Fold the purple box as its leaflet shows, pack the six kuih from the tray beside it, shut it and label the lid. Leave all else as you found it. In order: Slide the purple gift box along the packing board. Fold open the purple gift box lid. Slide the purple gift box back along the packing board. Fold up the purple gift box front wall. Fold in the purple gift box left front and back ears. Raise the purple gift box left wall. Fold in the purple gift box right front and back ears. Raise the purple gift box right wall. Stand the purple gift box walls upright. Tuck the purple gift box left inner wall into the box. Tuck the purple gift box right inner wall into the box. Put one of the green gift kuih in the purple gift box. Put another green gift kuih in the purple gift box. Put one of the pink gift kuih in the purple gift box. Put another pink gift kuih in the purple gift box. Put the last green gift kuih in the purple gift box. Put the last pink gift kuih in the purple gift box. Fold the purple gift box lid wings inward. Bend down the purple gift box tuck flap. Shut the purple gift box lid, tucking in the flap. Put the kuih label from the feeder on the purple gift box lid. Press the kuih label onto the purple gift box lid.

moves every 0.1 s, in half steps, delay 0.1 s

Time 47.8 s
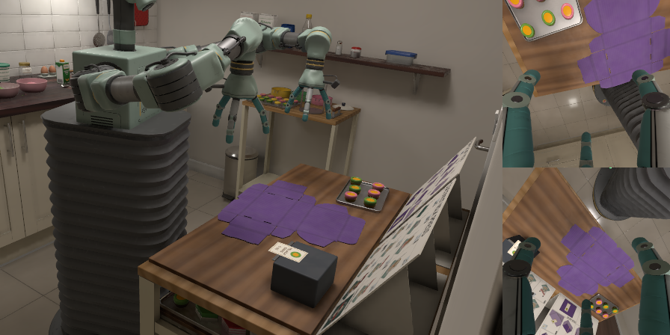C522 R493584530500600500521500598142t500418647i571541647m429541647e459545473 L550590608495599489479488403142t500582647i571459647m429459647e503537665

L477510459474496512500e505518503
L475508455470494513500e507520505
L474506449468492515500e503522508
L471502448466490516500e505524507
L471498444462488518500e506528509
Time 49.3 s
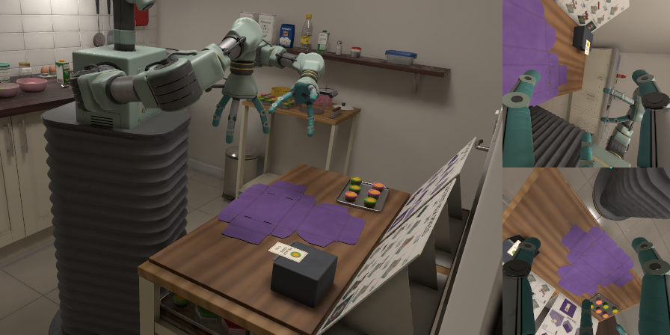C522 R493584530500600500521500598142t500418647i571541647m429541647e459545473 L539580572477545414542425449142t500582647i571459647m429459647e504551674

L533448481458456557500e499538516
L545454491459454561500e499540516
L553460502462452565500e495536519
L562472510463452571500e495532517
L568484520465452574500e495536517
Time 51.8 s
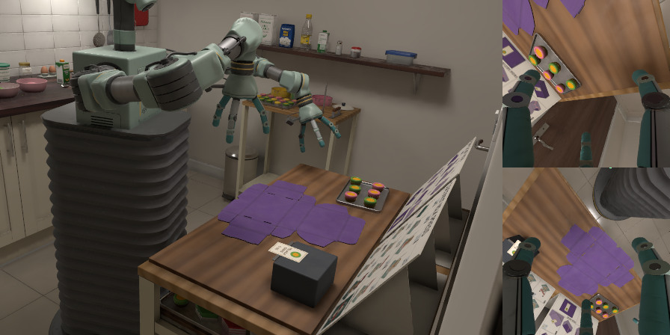C522 R493584531500600500521500598142t500418647i571541647m429541647e459545473 L569624641539588474423547543142t500582647i571459647m429459647e490562700

L437500575509460545500e493484507
L438498569509464543500e495488505
L439494562510466539500e495490505
L440490558510470535500
L443486551509474531500
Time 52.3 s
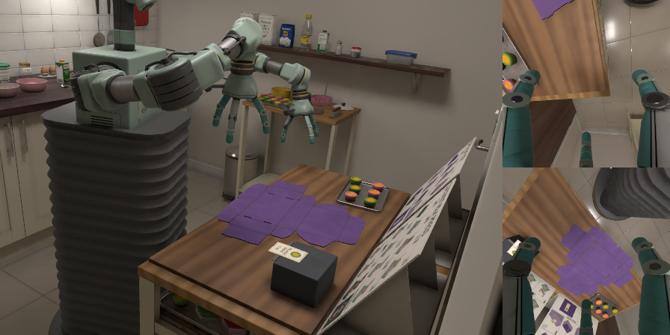C522 R493584531500600500521500598142t500418647i571541647m429541647e459545473 L557624656517598487405520523142t500582647i571459647m429459647e488560702

L447484547509476529500
L452484542508478527500e500494500
L455484537510482523500e500496500
L461484533509484521500e498496500
L464486530507486517500e500494500
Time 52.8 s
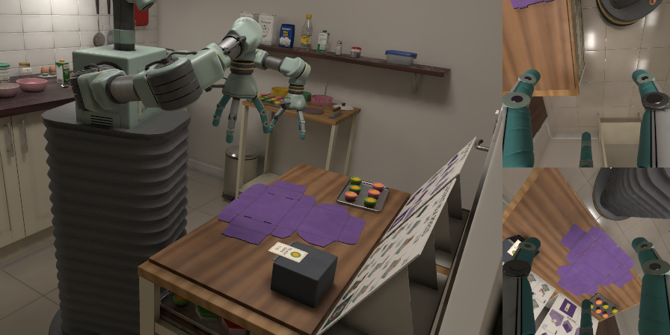C522 R493584531500600500521500598142t500418647i571541647m429541647e459545473 L545621667497600496400497506142t500582647i571459647m429459647e485557705

L470484525506488515500e498494500
L473486522506490513500e498496500
L476488516506492511500e502500498
L482490513504494510500
L485490508503496506500
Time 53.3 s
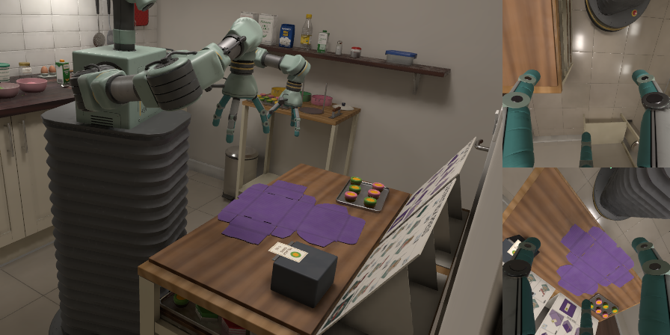C522 R493584531500600500521500598142t500418647i571541647m429541647e459545473 L540619672488599499401488498142t500582647i571459647m429459647e484556706

L491492506
hold
L496496499
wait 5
L495494497
L493492497
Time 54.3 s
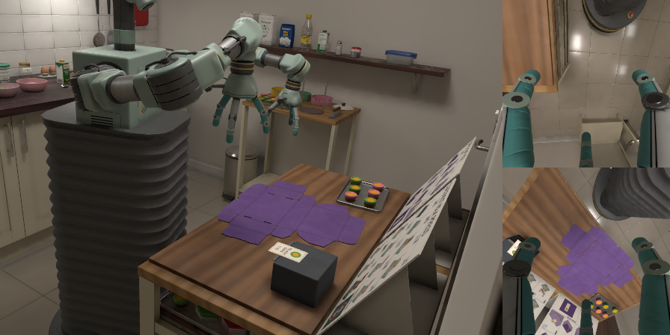C522 R493584531500600500521500598142t500418647i571541647m429541647e459545473 L538618673487599500401487497142t500582647i571459647m429459647e484556706

hold
hold
hold
B500499499
B498494492
B495485478
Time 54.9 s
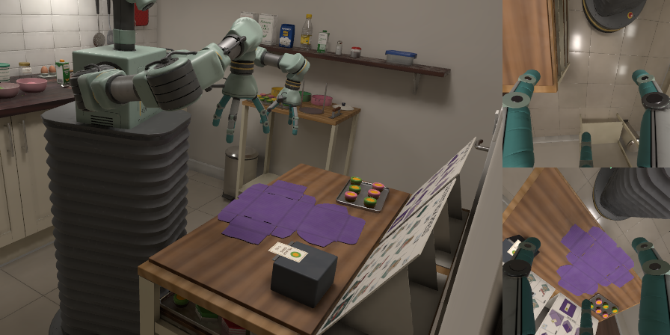C522 R493584531500600500522500598142t500418647i571541647m429541647e458545472 L538618672487599500401487497142t500582647i571459647m429459647e484556706

B491473462
B488462447
L493490487502500500500 B484453435
B482447426
B480444423
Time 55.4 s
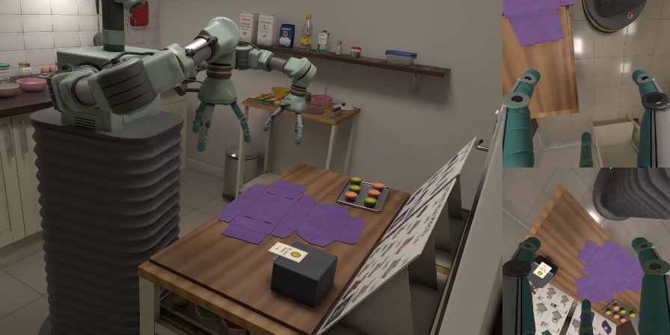C522 R472584500500600500537500593142t500418647i571541647m429541647e422545446 L540618633487599502402486513142t500582647i571459647m429459647e493555671

B480445423
B481448427
B484454434
B487462446
B491472460
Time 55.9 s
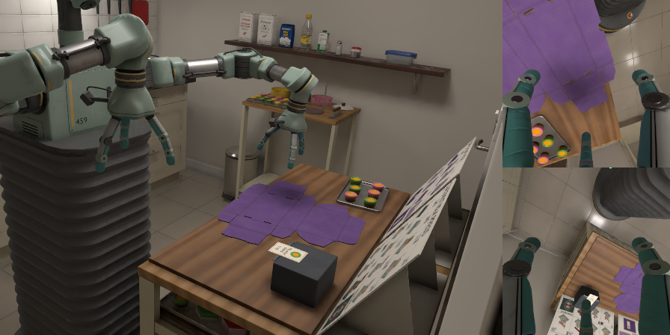C522 R431584463500600500559500581142t500418647i571541647m429541647e374545423 L530617575488599505408486537142t500582647i571459647m429459647e494556625

L503502505 B495484477
hold
hold
hold
hold
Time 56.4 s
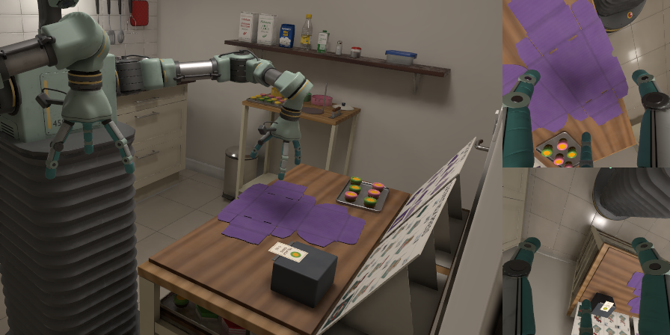C522 R422584457500600500563500577142t500418647i571541647m429541647e365545421 L527618563488599506410486542142t500582647i571459647m429459647e493556617

L492492496500500500500
hold
hold
hold
hold
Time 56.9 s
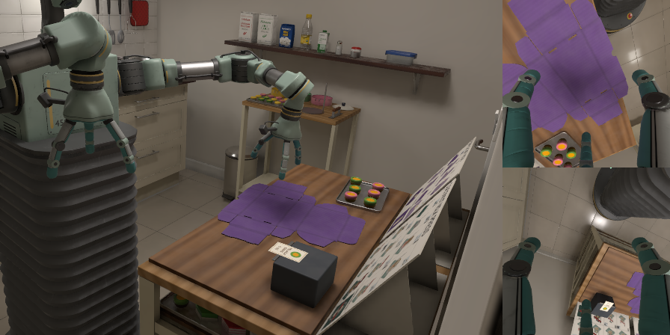C522 R421584456500600500563500577142t500418647i571541647m429541647e365545421 L526618562487599506410486542142t500582647i571459647m429459647e493556617

hold
hold
hold
E507498
E529492
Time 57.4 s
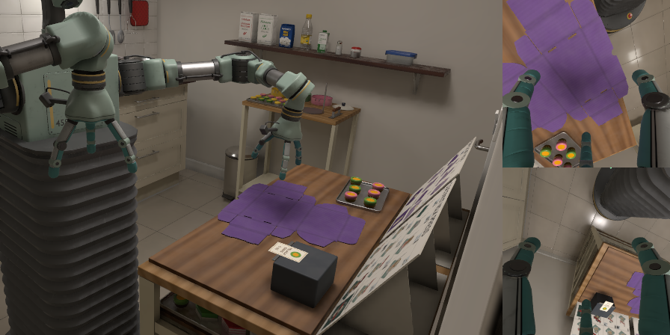C522 R422584457500600500563500577142t500418647i571541647m429541647e365545421 L526618563487599506410486542142t500582647i571459647m429459647e493556617

E562482
E596472
E618466
E621465
E603471
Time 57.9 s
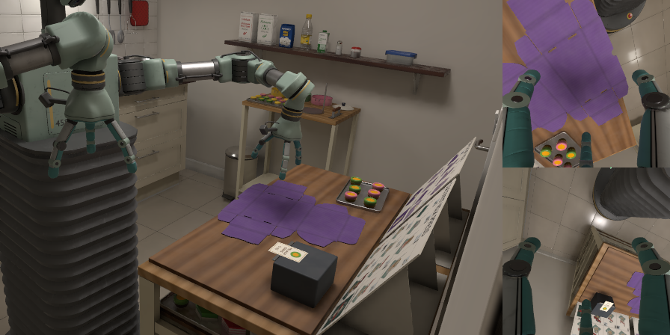C522 R422584456500600500563500577142t500418647i571541647m429541647e365545421 L526618563487599506410486542142t500582647i571459647m429459647e493556617

E569480
hold
hold
hold
hold
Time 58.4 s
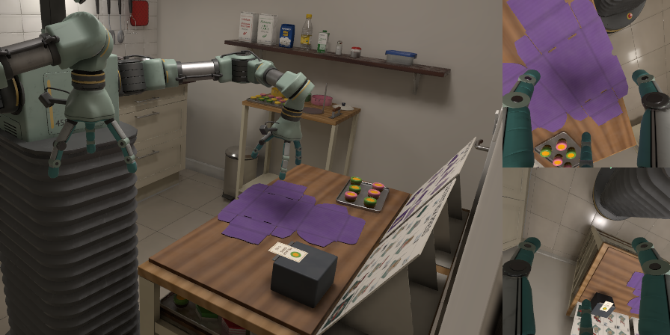C522 R422584456500600500563500577142t500418647i571541647m429541647e365545421 L526618563487599506410486542142t500582647i571459647m429459647e493556617

hold
hold
L498544502
L500590502
L500630504
L502632504
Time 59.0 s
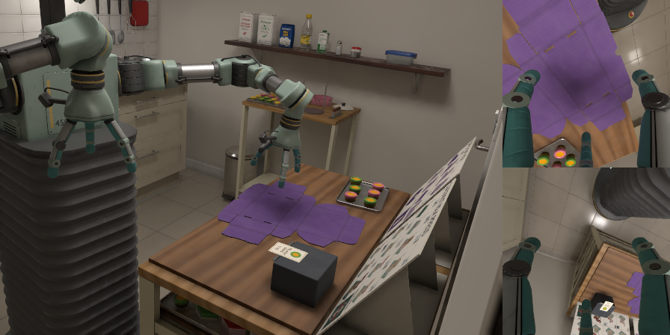C522 R422584456500600500563500577142t500418647i571541647m429541647e365545421 L527630563487599506410486542142t500582647i571459647m429459647e494562617

L500616504
L498592504
L498562502
L498540500
L498520500
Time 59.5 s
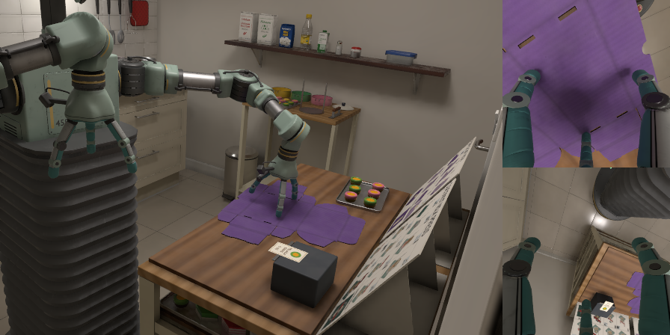C522 R422584456500600500563500577142t500418647i571541647m429541647e365545421 L527650563487599506410486542142t500582647i571459647m429459647e494570615

L494508500
L480506501500502500500
L464506498502506502500
L438506497502512502500m502501501
L416504496502516504500
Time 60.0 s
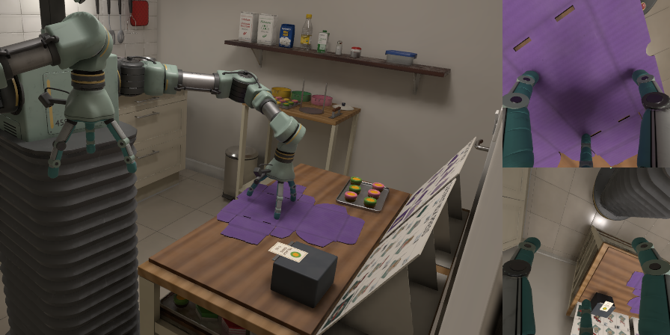C522 R422584456500600500563500577142t500418647i571541647m429541647e365545421 L523651563489599505411488544142t500582647i571456646m426457645e494571617

L402504497502520504500i500504501m504503502
L400502495504520504500i499505502m505503503
L402502489504520504500i499506502m506504503
L407504481504520504500m506505503
L409504469502520504500i498506502m506504503
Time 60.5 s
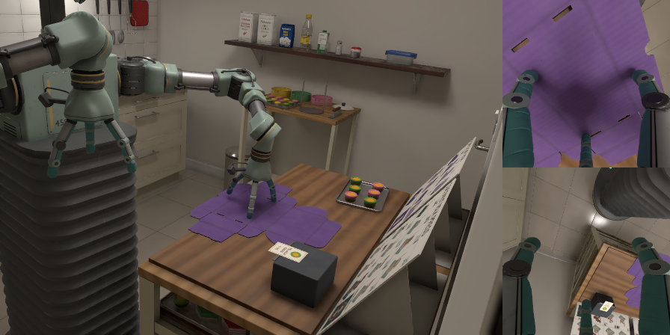C522 R422584457500600500563500577142t500418647i571541647m429541647e365545421 L506651561490599507417488555142t500582647i573457646m427457646e492571622

L414504458502520504500m506504503
L423504444502520504500i497506502m507503503
L435504439504518502500m508503503
L454504454504514502500
Lm508502503
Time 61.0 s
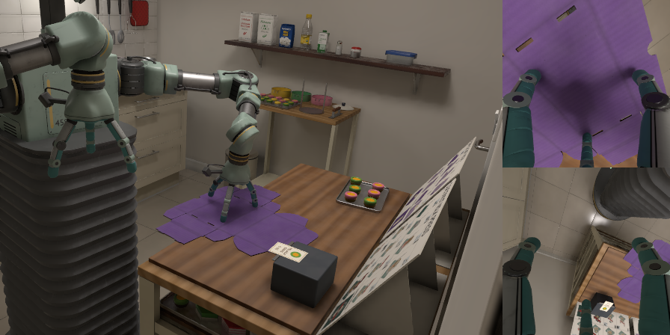C522 R422584457500600500563500577142t500418647i571541647m429541647e365545421 L491651551491599507425488565142t500582647i571460647m428460647e494571615

L488506493m507501502
Lm507501502
Li499502500
Lm507501502
L494506500i498501501
L481506479504506504500m507500502
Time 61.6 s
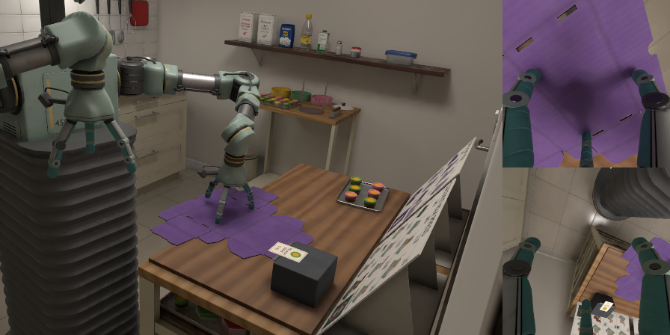C522 R422584456500600500563500577142t500418647i571541647m429541647e365545421 L489651549491599508426488567142t500582647i572461646m429460646e495571611

L464506452504514504500i498500501e513502433
L449506429504518504500e517502407
L446506421504522502500
L446506421504522502500
L444506423504522502500i501500500
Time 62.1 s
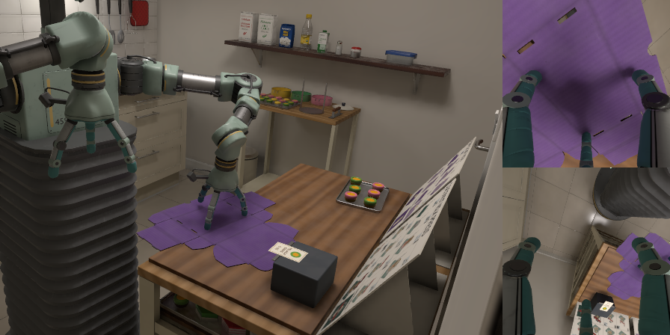C522 R422584456500600500563500577142t500418647i571541647m429541647e365545420 L481651536492599509434488574142t500582647i569460647m429460646e498571597

L444506423504520502500
L444506423504520502500m506500502
L446506421504520502500i501501500
L446506421504522502500
L450506419504522502500i501501500
